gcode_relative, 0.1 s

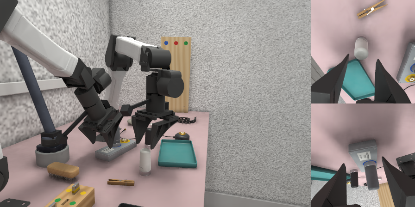R 154 39 61, 17 50 -85, -95 33 0, 75. L 316 -8 95, 0 1 -100, -87 50 1, 56. Camera 455 -573 317, -19 97 -18, 98 19 2

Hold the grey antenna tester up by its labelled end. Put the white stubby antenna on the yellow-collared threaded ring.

T1 G91 G1 X0.1 Y0.6 Z0.0
T2 G91 G1 X0.1 Y-0.2 Z-0.3
